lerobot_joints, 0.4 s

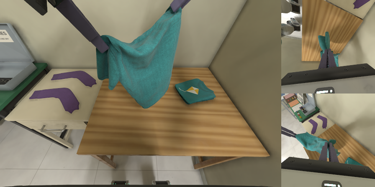R joints 106 36 -60 79 105 -92 -168, 538 -105 482, 31 56 -77, 69 -69 -23, 7. L joints 114 44 -70 109 108 -92 8, 422 102 420, 32 -34 -88, 88 44 15, 3. Torso joints 336. Base. Head 0 49. Camera 148 0 542, 66 0 -75, 0 -100 0
{"right_j1.pos": 106.2, "right_j2.pos": 35.9, "right_j3.pos": -59.9, "right_j4.pos": 79.0, "right_j5.pos": 105.3, "right_j6.pos": -91.7, "right_j7.pos": -168.2, "right_grip.pos": 6, "left_j1.pos": 114.2, "left_j2.pos": 43.7, "left_j3.pos": -69.6, "left_j4.pos": 109.5, "left_j5.pos": 108.4, "left_j6.pos": -92.3, "left_j7.pos": 8.1, "left_grip.pos": 2, "t1.pos": 335.8, "forward.pos": 0.0, "left.pos": 0.0, "turn_left.pos": 0.0, "pan.pos": 0.1, "tilt.pos": 48.8}

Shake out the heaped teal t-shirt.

{"right_j1.pos": 105.8, "right_j2.pos": 34.9, "right_j3.pos": -61.1, "right_j4.pos": 76.8, "right_j5.pos": 102.3, "right_j6.pos": -91.3, "right_j7.pos": -169.7, "right_grip.pos": 6, "left_j1.pos": 121.9, "left_j2.pos": 36.8, "left_j3.pos": -72.0, "left_j4.pos": 105.8, "left_j5.pos": 106.6, "left_j6.pos": -100.6, "left_j7.pos": 17.6, "left_grip.pos": 4, "t1.pos": 335.8, "forward.pos": 0.0, "left.pos": 0.0, "turn_left.pos": 0.0, "pan.pos": 0.1, "tilt.pos": 48.8}
